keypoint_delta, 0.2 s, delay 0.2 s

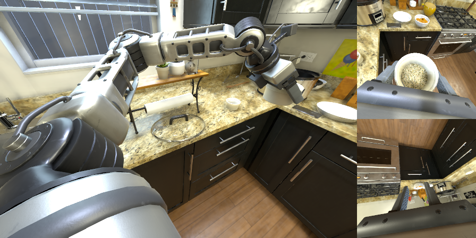R 484 155 -140, 42 71 57, -81 0 59, 40. L 309 158 355, 75 65 8, 11 0 -99, 86. Base. Head 52 36. Camera 439, 0 59 81, 100 0 0

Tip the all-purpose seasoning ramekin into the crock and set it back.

R500500500499500500499500500 L523503496500499515503497487 B500500500
